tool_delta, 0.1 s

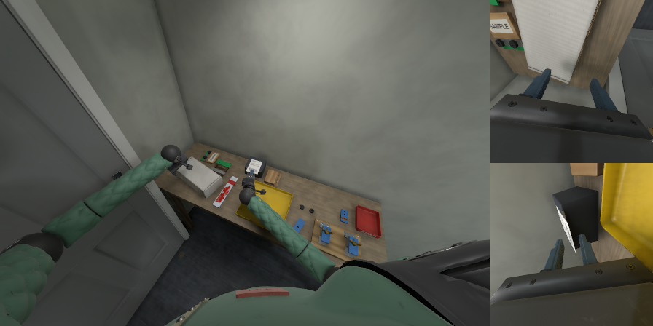R 44 785 654, 14 26 96, -9 97 -24, 30. L -376 718 633, -16 92 36, -60 20 -77, 75. Base. Head -13 46. Camera 866, 0 73 69, 100 0 0

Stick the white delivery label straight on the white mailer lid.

R502496512500500500470 L491501477500500500500 B500500500
